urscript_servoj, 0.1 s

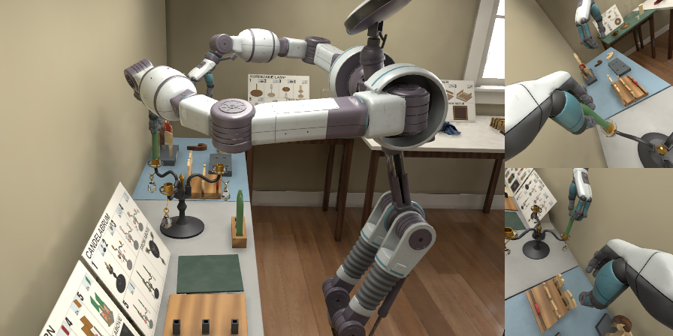R joints -38 95 59 105 103 -58 -14, 623 -490 1171, -1 0 -100, 85 53 0, 50, tips 21 23 153, 30 93 154, 6 93 155. L joints 101 11 -77 67 104 -65 -39, 776 -202 1140, 1 -7 -100, 0 100 -7, 11, tips 21 -42 153, 33 -74 155, 9 -73 154. Torso joints 524. Base. Camera 563 1438 1653, -8 -92 -37, -100 7 4
servoj([-0.6712, 1.6651, 1.0378, 1.8329, 1.8016, -1.0090, -0.2526]) # right
rq_move(149) # right
set_thumb([0.021, 0.023, 0.153]) # right
set_index([0.030, 0.093, 0.154]) # right
set_middle([0.006, 0.093, 0.155]) # right
servoj([1.7586, 0.1887, -1.3524, 1.1697, 1.8223, -1.1261, -0.6809]) # left
rq_move(231) # left
set_thumb([0.021, -0.042, 0.153]) # left
set_index([0.033, -0.074, 0.155]) # left
set_middle([0.009, -0.073, 0.154]) # left
set_torso([0.524])
set_base([0.000, 0.000, 0.0000])

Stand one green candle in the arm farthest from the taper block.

servoj([-0.6708, 1.6654, 1.0381, 1.8340, 1.8013, -1.0089, -0.2510]) # right
rq_move(148) # right
set_thumb([0.022, 0.023, 0.153]) # right
servoj([1.7699, 0.1500, -1.3719, 1.1092, 1.8278, -1.1674, -0.6833]) # left
rq_move(255) # left
set_thumb([0.022, -0.056, 0.148]) # left
set_index([0.032, -0.065, 0.152]) # left
set_middle([0.008, -0.067, 0.151]) # left
set_base([0.000, 0.000, -0.0001])
